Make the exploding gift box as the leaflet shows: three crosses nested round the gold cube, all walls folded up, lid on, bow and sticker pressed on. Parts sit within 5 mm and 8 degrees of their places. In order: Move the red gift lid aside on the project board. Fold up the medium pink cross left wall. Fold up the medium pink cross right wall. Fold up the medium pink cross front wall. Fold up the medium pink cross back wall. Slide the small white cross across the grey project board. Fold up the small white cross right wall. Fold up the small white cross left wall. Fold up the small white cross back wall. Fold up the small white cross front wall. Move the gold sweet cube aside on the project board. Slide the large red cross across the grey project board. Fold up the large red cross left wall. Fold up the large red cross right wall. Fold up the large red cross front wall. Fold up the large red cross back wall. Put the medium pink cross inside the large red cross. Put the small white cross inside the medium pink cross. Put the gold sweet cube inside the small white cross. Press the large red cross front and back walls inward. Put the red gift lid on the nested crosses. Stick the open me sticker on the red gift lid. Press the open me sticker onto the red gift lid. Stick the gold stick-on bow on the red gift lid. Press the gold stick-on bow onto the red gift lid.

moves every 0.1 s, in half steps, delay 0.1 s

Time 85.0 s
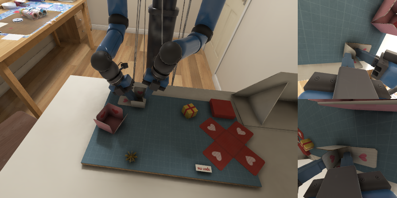C547 R495631369554584494417555510000e469576452 L506622368468595503406467510000e570575431

L479516503
R496500500 L487512501
R474474503 L493510499
R453444505 L495508498501500497500
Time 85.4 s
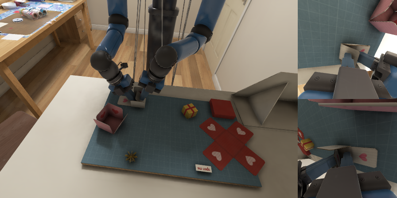C547 R493629370554584494417555510000e469576453 L502626369466594503406466510000e569575430

R442422507 L492512502499500485500
R439418509 L490520503497500470500
R449436507 L492524502496500463500
R463458504 L493522499496500463500
